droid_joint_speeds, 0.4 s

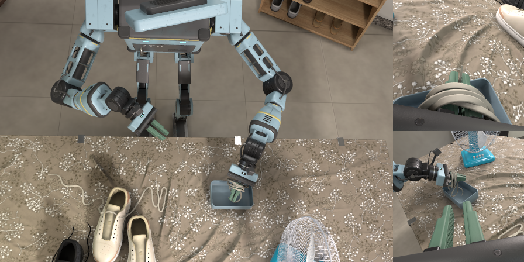R joints 83 28 -43 117 -122 59 10, 549 1 277, 49 79 -37, 85 -53 0, 15. L joints 84 46 -58 80 -119 31 5, 732 275 102, 78 -37 -50, -43 -90 0, 4. Torso joints 374. Camera 1219 -3 1694, -44 8 -90, 2 100 8

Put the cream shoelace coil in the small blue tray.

[0.00, 0.00, 0.00, 0.00, 0.00, 0.00, 0.00, 0.87, 0.14, -0.08, -0.11, -0.17, 0.16, 0.38, -0.12, 0.94, 0.000]
